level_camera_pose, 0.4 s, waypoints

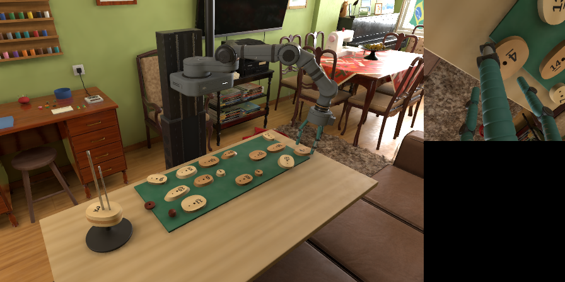R 477 696 1176, -14 99 -2, -85 -13 -52, 93. Base. Camera 1526, 0 49 87, 100 1 0
R619674544486599498415487448093 B500500500

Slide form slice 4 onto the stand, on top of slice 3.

R619677544487599498416488447073
